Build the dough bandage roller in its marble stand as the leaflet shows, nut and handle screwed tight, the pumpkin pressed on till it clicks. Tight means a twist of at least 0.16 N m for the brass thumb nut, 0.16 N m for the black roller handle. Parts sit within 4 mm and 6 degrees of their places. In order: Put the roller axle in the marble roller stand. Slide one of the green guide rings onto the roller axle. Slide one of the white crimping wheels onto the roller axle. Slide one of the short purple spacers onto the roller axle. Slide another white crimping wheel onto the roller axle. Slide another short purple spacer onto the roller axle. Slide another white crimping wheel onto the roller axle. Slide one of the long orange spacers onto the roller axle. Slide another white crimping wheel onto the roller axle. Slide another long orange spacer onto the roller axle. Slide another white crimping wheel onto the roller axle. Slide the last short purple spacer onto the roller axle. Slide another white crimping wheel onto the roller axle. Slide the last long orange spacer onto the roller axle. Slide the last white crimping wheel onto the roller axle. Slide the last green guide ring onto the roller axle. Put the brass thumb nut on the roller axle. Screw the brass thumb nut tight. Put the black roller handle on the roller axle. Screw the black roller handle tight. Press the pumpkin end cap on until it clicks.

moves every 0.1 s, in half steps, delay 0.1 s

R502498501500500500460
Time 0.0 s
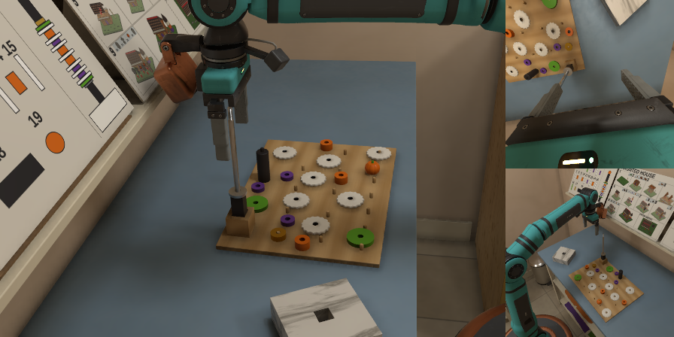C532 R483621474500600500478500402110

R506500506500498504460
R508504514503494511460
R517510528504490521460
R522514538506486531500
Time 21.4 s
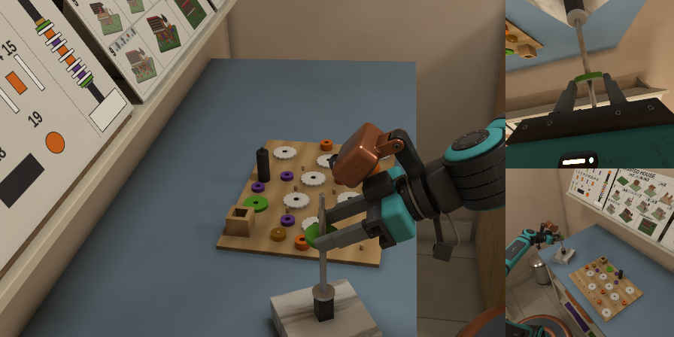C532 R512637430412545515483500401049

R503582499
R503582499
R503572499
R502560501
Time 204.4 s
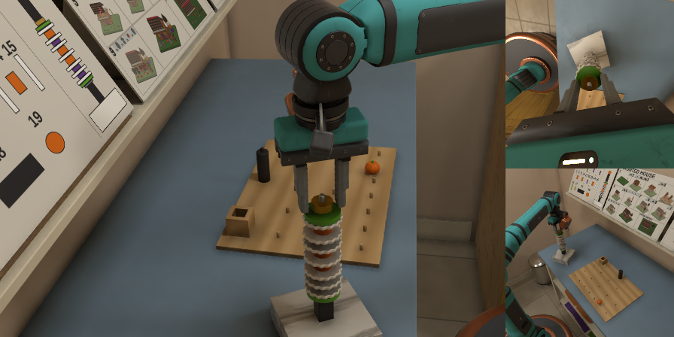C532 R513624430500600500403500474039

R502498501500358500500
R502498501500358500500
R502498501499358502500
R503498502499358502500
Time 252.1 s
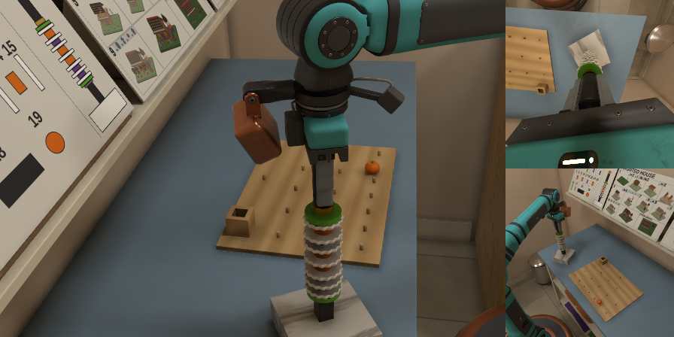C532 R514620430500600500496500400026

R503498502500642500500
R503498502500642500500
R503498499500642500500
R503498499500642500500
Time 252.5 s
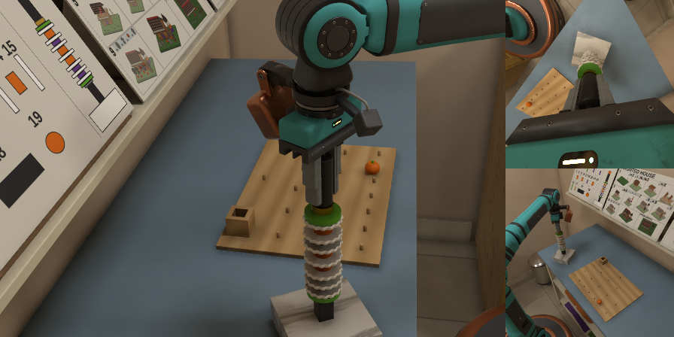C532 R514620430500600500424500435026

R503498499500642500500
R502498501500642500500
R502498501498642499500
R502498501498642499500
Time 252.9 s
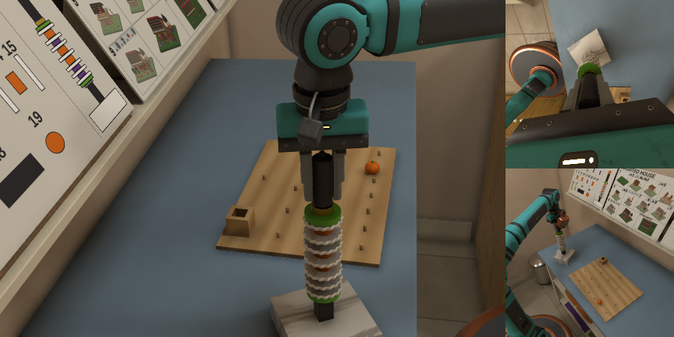C532 R514620429500600500401500511026

R503498502500634500500
R503498502500596500500
R503498502500552500500
hold
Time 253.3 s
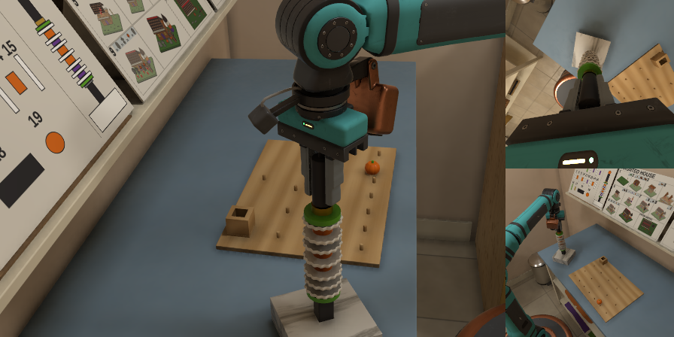C532 R514620429500600500436500577026

R502498501
hold
hold
R502498501500500500515
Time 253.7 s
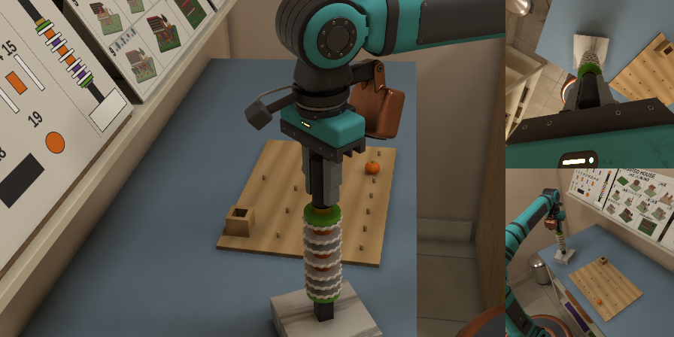C532 R514620429500600500442500581026

R503498502500500500512
hold
R503498502
R502498501500476500500
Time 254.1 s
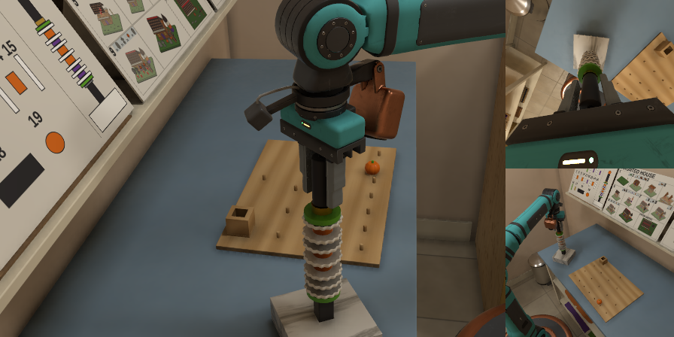C532 R514620430500600500442500581038

R502498501500432500500
R502498501500390500500
R503498502500366500500
R503496502500360500500
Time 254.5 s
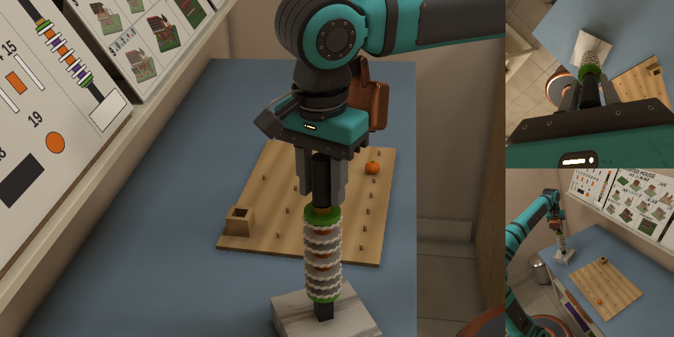C532 R514620429500600500415500553038

R503496502500358500500
R502496501500358500500
R502498501500358500500
R502498501500358500500
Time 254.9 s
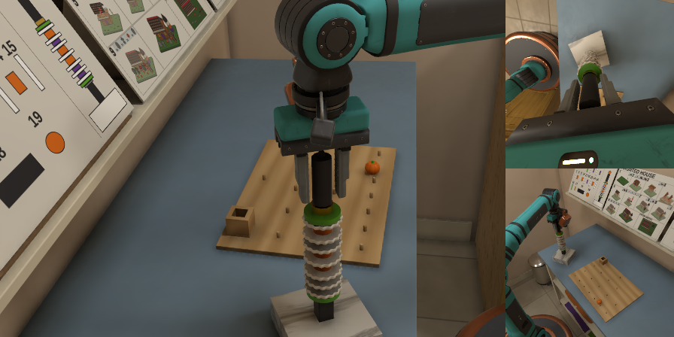C532 R514620430501600501404501474038

R503498502499358502500
R503498502497358501500
R503498502498358499500
R502498501500358500500
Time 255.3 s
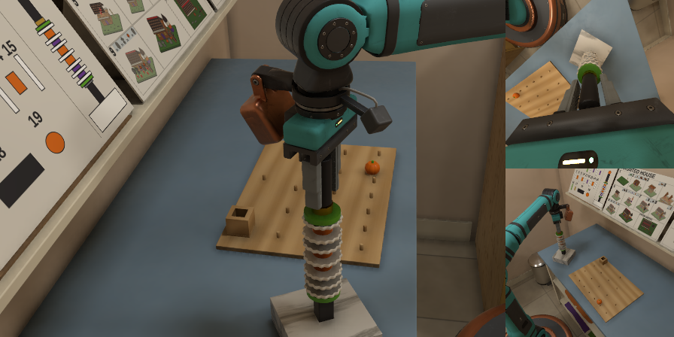C532 R514620430500600500454500411038

R502498501500358500500
R502496501499358502500
R503496502500358500500
R503496502500358500500
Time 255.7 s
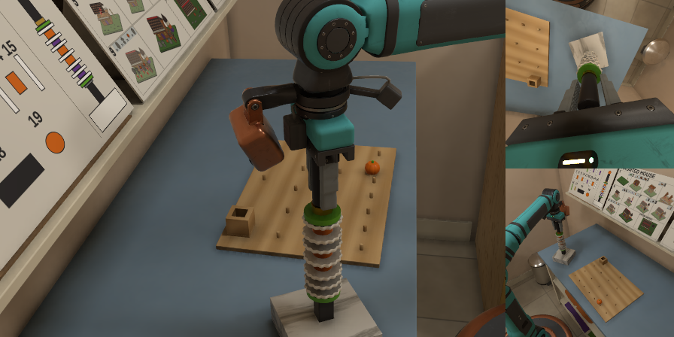C532 R514620429500600500534500406038

R503498502500358500500
R502498501498358499500
R502498501498358499500
R502498501500358500500
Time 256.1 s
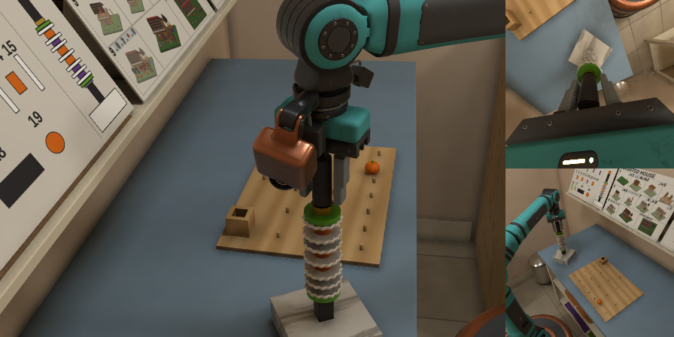C532 R514620429500600500592500461038

R503498502500358500500
R503498502500358500500
R503496502500358500500
R502496501500360500500
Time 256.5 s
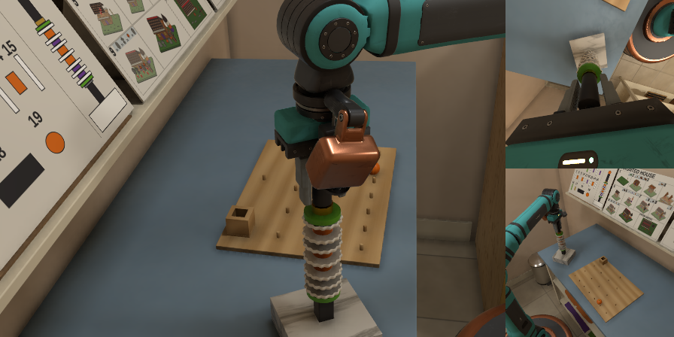C532 R514620429500600500591500541038

R502496501500360500500
R502498501500358500500
R502498501500358500500
R503498502500382500500
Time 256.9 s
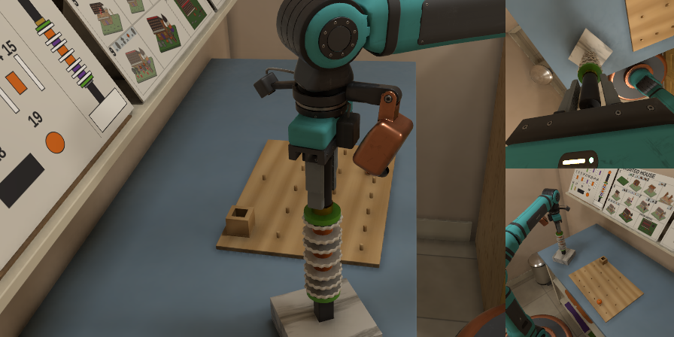C532 R514620429500600500532500595038

R503498502500426500500
hold
hold
R502498501500500500462
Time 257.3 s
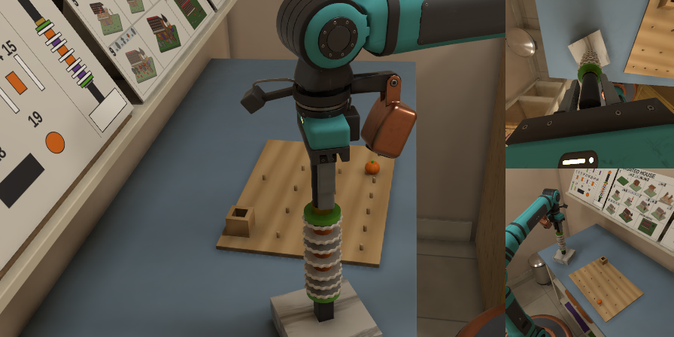C532 R514620429500600499490501600038

hold
hold
hold
R502496501500524500500
R502496501500568500500
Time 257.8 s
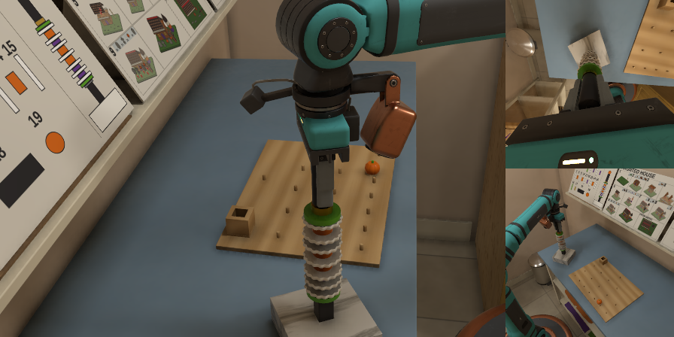C532 R514620429500600500490500600026

R502496501500610500500
R503496502500634500500
R503498502500640500500
R503498502500642500500
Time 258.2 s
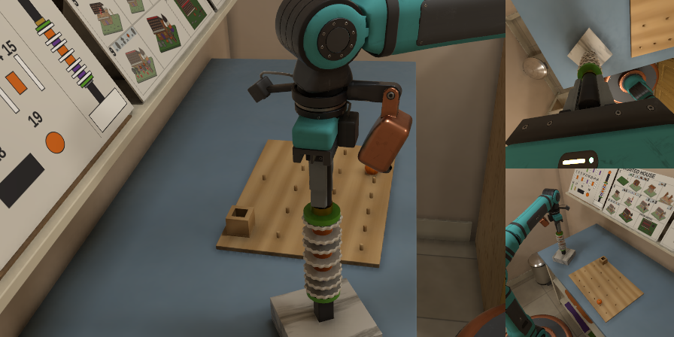C532 R513620429500600500539500592026

R503498502500642500500
R503498502500642500500
R503498502500642500500
R503498502500642500500
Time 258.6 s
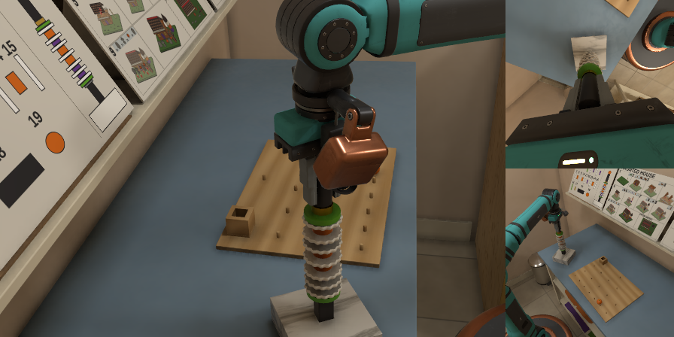C532 R514620429500600500594500534026

R503498502500642500500
R503498502500642500500
R503498502500642500500
R503498502500642500500
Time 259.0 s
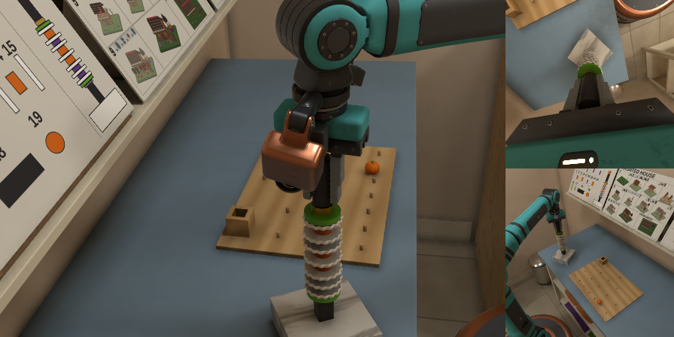C532 R514620430500600500589500454026

R503498499500642500500
R503498499500642500500
R503498499500642500500
R503498502500642500500
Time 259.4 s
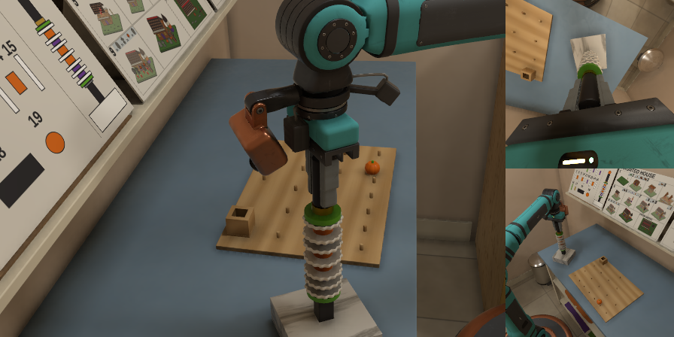C532 R514620429500600501527500404026

R503498502500642500500
R503498502500642500500
R502498501500642500500
R502498501500642500500
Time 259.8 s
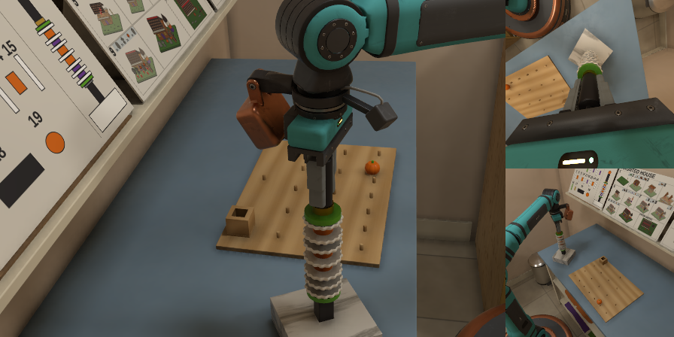C532 R514620430500600500448500415026

R502498501500642500500
R503498499500642500500
R504498500500642500500
R503498502500642500500
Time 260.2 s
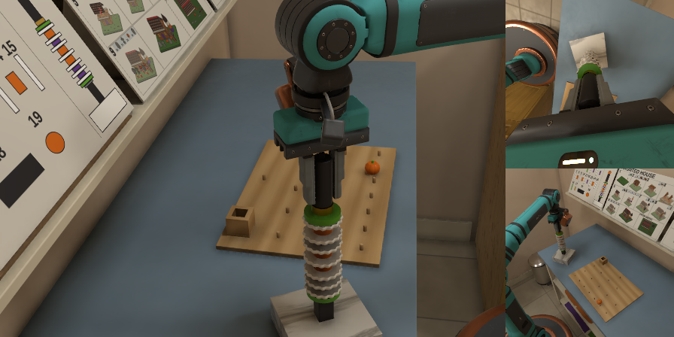C532 R514620430500600500402500480026

R503498502500642500500
R502498501500642500500
R502498501500618500500
R502498501500574500500
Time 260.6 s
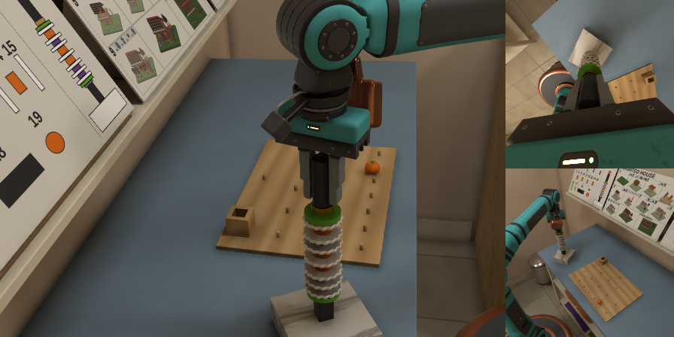C532 R514621430500600500419500559026

hold
hold
hold
hold
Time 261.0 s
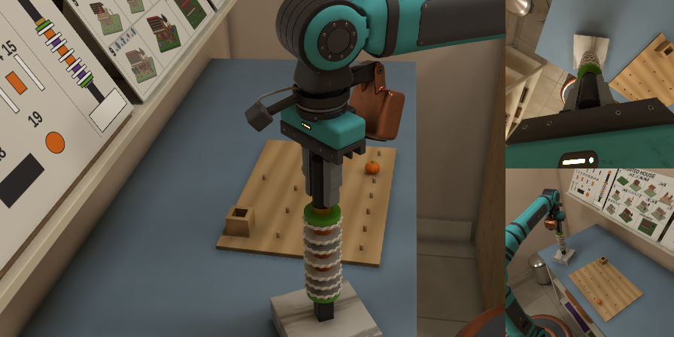C532 R514621429500600500442500581026

R503498502500500500514
R503498502500500500512
hold
R502496501
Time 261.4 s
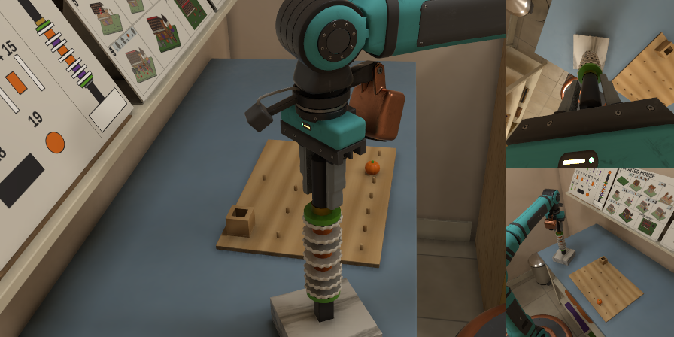C532 R514621430500600500442500581038

R502496501500476500500
R502496501500432500500
R502498501500392500500
R503498502500368500500
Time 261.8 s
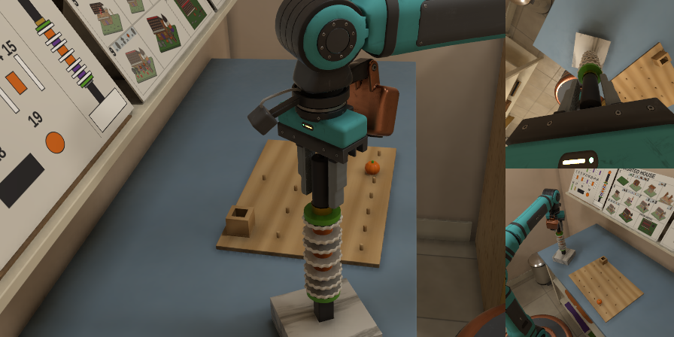C532 R514620429500600500426500568038

R503498502500360500500
R503498502500358500500
R502498501500358500500
R502498501500360500500
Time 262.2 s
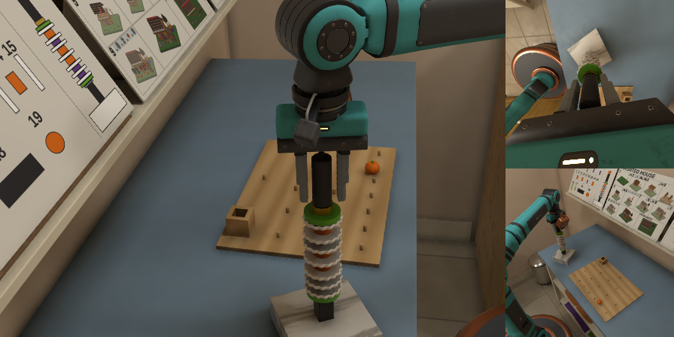C532 R514621430501600500400501494038

R502496501500360500500
R503496502500360500500
R503496502499360502500
R503498502499360502500
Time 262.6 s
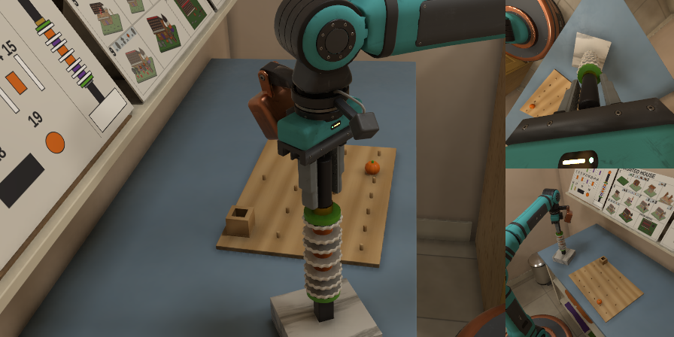C532 R514620429501600501436501424038

R503498502499360502500
R502498501500358500500
R502498501500358500500
R502498501500358500500
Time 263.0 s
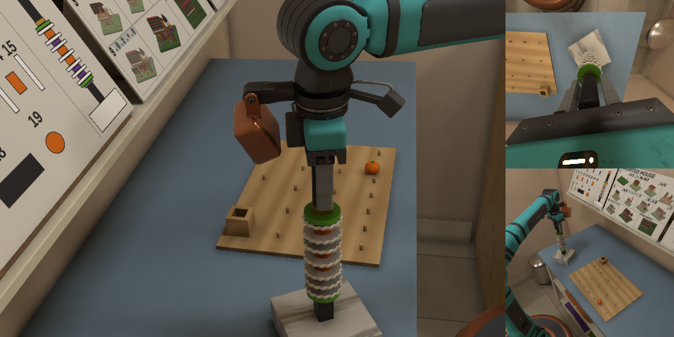C532 R514621429500600501512501401038

R503498502500360500500
R503496502500360500500
R502496501500360500500
R502496501500360500500
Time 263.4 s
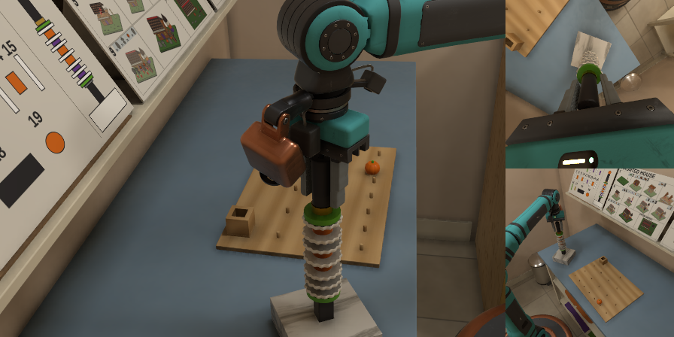C532 R514621429500600501580501440038

R502498501500360500500
R503498502500360500500
R503498502500358500500
R503498502501358498500
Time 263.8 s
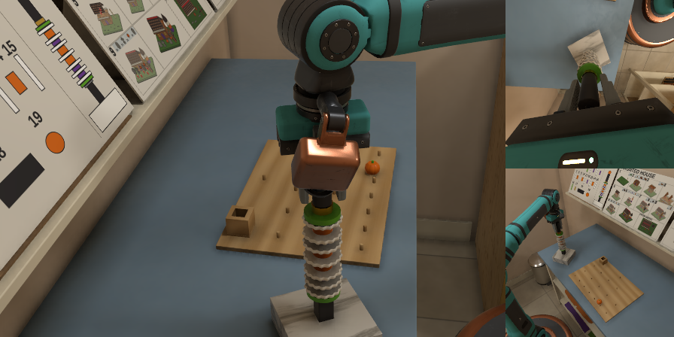C532 R514621429499600500598501517038

R502498501501360498500
R502498501501360498500
R502496501500360500500
R503496502500358500500
